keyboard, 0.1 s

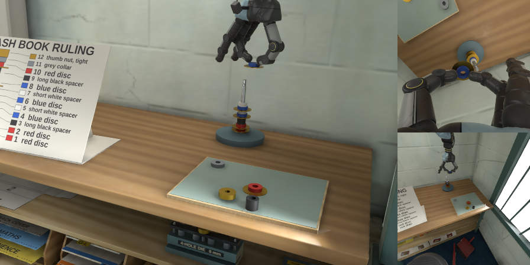R 153 148 1053, -2 100 3, -64 -4 77, 21, tips 0 -25 158, 30 101 174, 0 20 160, -30 101 174. Base. Camera 385, 1 32 95, 100 -5 0

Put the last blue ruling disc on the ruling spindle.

> a1 w15 q1 x15
